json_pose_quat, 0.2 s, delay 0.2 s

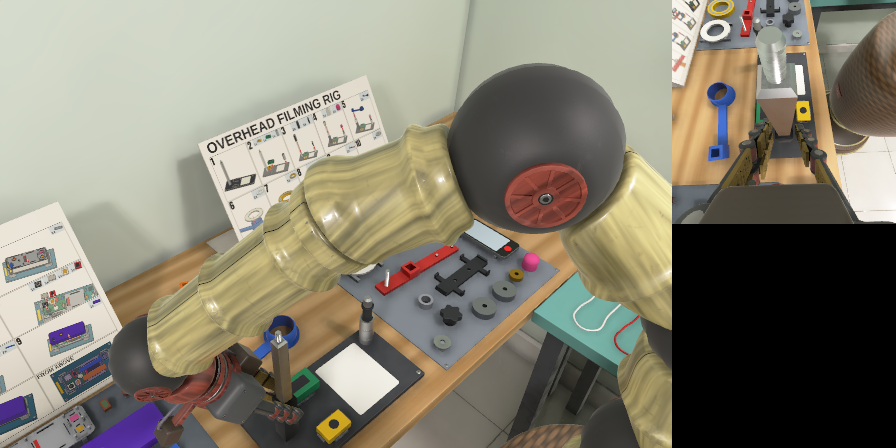R 419 195 92, 0 -53 -85, -100 0 0, 37. Base. Camera 32 440 795, 57 -52 -64, -67 -74 0
{"arm": {"position": [0.419, 0.195, 0.092], "rotation": [0.193, 0.680, -0.680, 0.195], "gripper": 0.037}, "base": [0.000, 0.000, 0.000]}

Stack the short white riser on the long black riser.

{"arm": {"position": [0.421, 0.210, 0.116], "gripper": 0.041}}
